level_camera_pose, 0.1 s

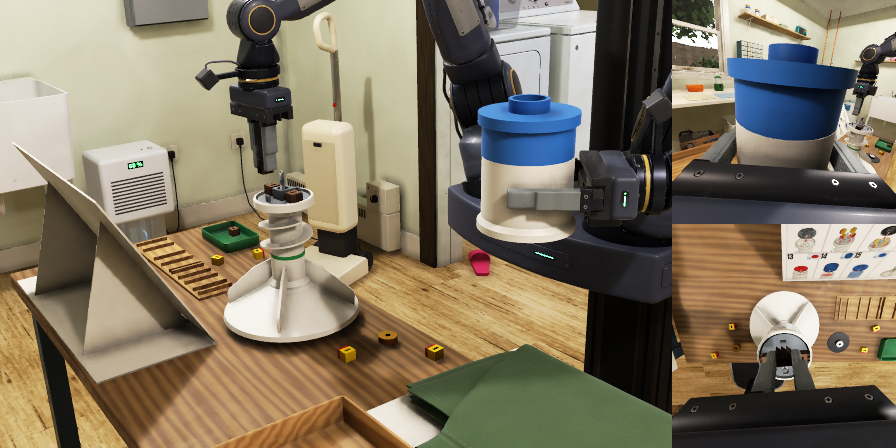R -130 328 1236, 0 100 0, -61 0 79, 19. L 188 266 852, -99 0 17, 17 0 99, 98. Base. Camera 1356, -2 34 94, 100 5 0
R467582559500600500439500579019 L547566463401500517517500599098 B500500500

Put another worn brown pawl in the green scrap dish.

R466579566500600500439500579000 L547566463401500517517500599088
